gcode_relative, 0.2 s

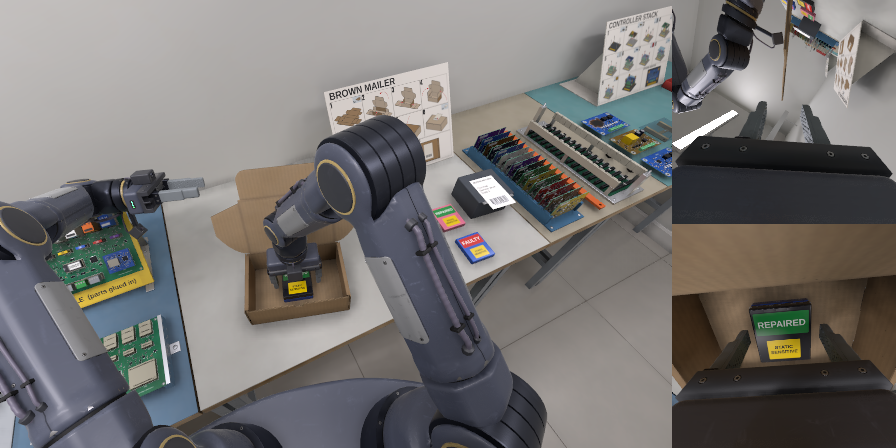R 436 16 835, 0 0 -100, -1 -100 0, 92. L 578 199 1049, -2 -100 0, 92 -1 -38, 44. Base. Head -10 52. Camera 48 -11 1544, 60 -11 -79, -17 -98 0

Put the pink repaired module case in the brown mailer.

T1 G91 G1 X-0.1 Y-0.4 Z36.9
